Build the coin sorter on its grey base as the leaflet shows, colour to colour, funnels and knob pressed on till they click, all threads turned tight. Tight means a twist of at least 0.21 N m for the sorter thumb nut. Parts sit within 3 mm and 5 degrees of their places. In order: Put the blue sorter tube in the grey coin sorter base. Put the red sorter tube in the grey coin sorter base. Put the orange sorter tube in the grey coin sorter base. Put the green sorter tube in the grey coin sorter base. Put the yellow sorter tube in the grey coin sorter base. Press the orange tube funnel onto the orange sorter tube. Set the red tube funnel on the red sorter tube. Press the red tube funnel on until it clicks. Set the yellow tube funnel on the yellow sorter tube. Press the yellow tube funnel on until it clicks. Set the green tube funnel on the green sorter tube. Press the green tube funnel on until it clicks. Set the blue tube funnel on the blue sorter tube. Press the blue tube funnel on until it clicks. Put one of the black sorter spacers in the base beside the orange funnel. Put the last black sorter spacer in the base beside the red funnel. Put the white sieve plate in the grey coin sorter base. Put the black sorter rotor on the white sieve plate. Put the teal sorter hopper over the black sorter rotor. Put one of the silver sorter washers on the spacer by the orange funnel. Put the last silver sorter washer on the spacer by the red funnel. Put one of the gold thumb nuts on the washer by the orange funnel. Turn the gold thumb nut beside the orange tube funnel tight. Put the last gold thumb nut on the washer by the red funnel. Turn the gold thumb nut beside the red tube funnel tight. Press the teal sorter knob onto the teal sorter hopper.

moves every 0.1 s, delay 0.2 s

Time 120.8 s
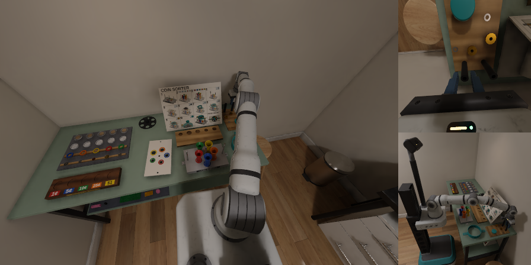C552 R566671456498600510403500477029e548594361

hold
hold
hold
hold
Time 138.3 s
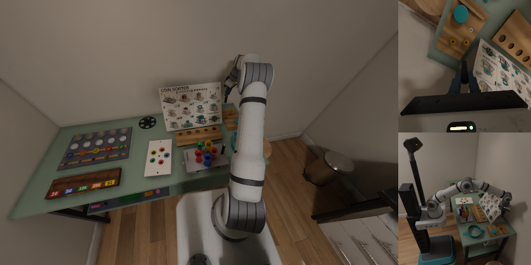C552 R545639440485598514435501424017e541558346

R481496448499503500500
R480495448499503500500
R478495449499504501500
R477496451499504501500
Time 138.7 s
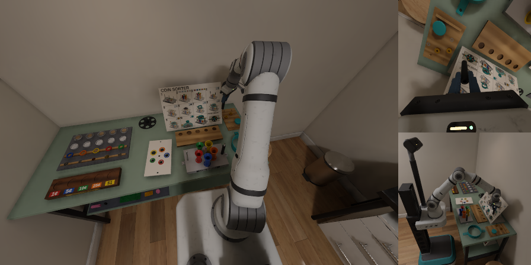C552 R537636418486598515431501427017e536539329

R476496451499503500500
R474495452499503500500
R473495453500503500500
R471495454500504500500
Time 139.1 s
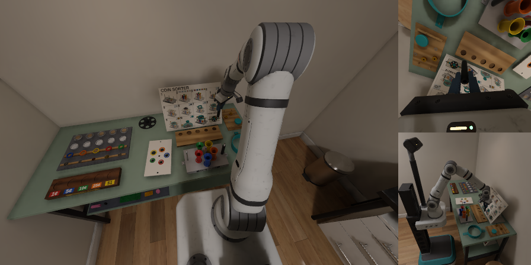C552 R527634397486598515428501431017e531528312

R470495454499504500500
R468495456499503500500
R467496457500503501500
R465496458500503501500
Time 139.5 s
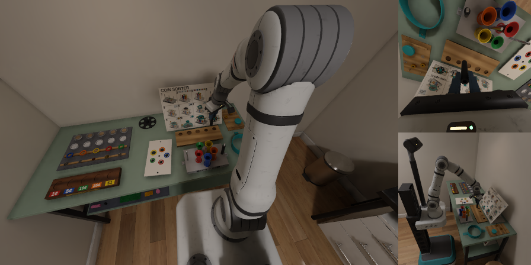C552 R512632375488598516424501436017e526519291

R464495459499503500500
R464495460499504500500
R464496460499504501500
R465498460500503501500
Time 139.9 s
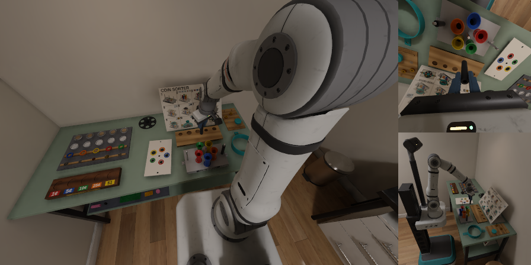C552 R497630358489598517420501440017e526516277

R466502463500503501500
R473509471
R481515480499501500500
R490515490499501500500
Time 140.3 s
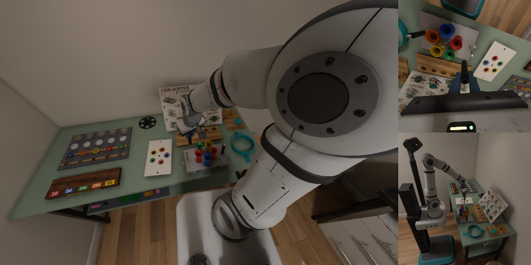C552 R484631344489598518418501443017e527516270

R496510497
R499505500
R500503500
hold
